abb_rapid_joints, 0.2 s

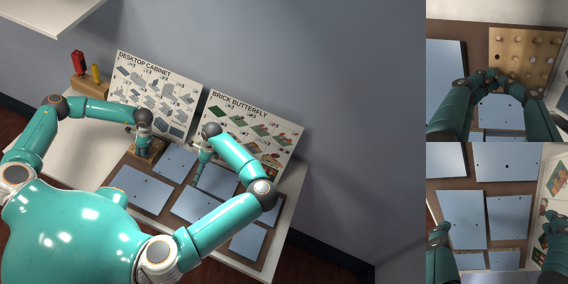R joints 101 59 -88 97 -81 78 -122, 492 -172 144, 0 0 -100, 100 0 0, 126, tips 0 -88 138, 12 86 139, -12 86 139. L joints 86 43 -75 92 -97 83 68, 485 93 66, 1 0 -100, 100 1 1, 0, tips 0 8 145, 12 -9 147, -12 -3 145. Torso joints 470. Base. Camera -193 -351 1284, 58 14 -80, 41 -90 13
T_ROB_R: MoveAbsJ [101.3,59.0,-87.9,97.3,-81.0,77.6,-122.0], vmax, fine, tool0;
T_ROB_R: g_MoveTo 126.1;
T_ROB_R: Set_thumb [0.0,-87.6,137.9];
T_ROB_R: Set_index [11.5,86.3,139.2];
T_ROB_R: Set_middle [-11.5,86.0,139.2];
T_ROB_L: MoveAbsJ [86.4,43.3,-75.4,92.3,-96.9,82.9,67.6], vmax, fine, tool0;
T_ROB_L: g_MoveTo 0.0;
T_ROB_L: Set_thumb [0.0,8.4,144.9];
T_ROB_L: Set_index [11.5,-8.8,146.9];
T_ROB_L: Set_middle [-11.5,-3.5,144.8];
Set_torso [469.6];
Set_base [0.0,0.0,0.0];

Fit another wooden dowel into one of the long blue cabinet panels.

T_ROB_R: Set_thumb [0.0,-87.4,138.0];
T_ROB_R: Set_index [11.5,86.5,139.0];
T_ROB_R: Set_middle [-11.5,86.2,138.7];
T_ROB_L: MoveAbsJ [87.7,44.0,-74.5,93.0,-95.5,84.3,67.7], vmax, fine, tool0;
T_ROB_L: Set_thumb [0.0,3.7,143.1];
T_ROB_L: Set_index [11.5,-1.7,143.9];
T_ROB_L: Set_middle [-11.5,-3.5,144.9];
Set_base [-0.2,0.1,0.0];
